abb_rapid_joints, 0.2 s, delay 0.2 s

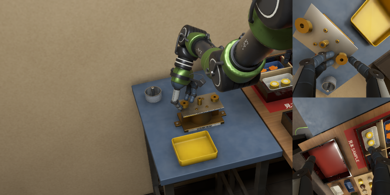R joints -27 50 30 19 -116 30, 587 71 195, 0 0 -100, 100 0 0, 126, tips 0 -75 146, 12 74 147, -12 74 147. L joints 18 31 48 -30 -103 -54, 561 433 99, 2 -2 -100, -82 57 -3, 35, tips 0 27 146, 12 -25 147, -12 -25 147. Torso joints 833. Base. Camera -458 371 965, 76 15 -63, 10 -99 -11
T_ROB_R: MoveAbsJ [-26.9,50.2,30.3,18.8,-116.0,29.8], vmax, fine, tool0;
T_ROB_R: g_MoveTo 126.1;
T_ROB_R: Set_thumb [0.0,-74.8,145.6];
T_ROB_R: Set_index [11.5,73.6,146.7];
T_ROB_R: Set_middle [-11.5,73.6,146.7];
T_ROB_L: MoveAbsJ [18.3,31.4,48.4,-30.4,-103.1,-53.8], vmax, fine, tool0;
T_ROB_L: g_MoveTo 34.7;
T_ROB_L: Set_thumb [0.0,26.5,145.8];
T_ROB_L: Set_index [11.5,-25.3,146.6];
T_ROB_L: Set_middle [-11.5,-25.2,146.6];
Set_torso [832.6];
Set_base [0.0,0.0,0.0];

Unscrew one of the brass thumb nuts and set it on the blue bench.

T_ROB_R: MoveAbsJ [-26.9,50.3,30.2,18.8,-116.0,29.8], vmax, fine, tool0;
T_ROB_L: MoveAbsJ [17.2,18.2,69.0,-36.9,-74.4,-105.2], vmax, fine, tool0;
T_ROB_L: g_MoveTo 32.4;
T_ROB_L: Set_thumb [0.0,24.5,145.8];
T_ROB_L: Set_index [11.5,-23.3,146.6];
T_ROB_L: Set_middle [-11.5,-23.2,146.6];
Set_base [0.0,0.1,0.0];
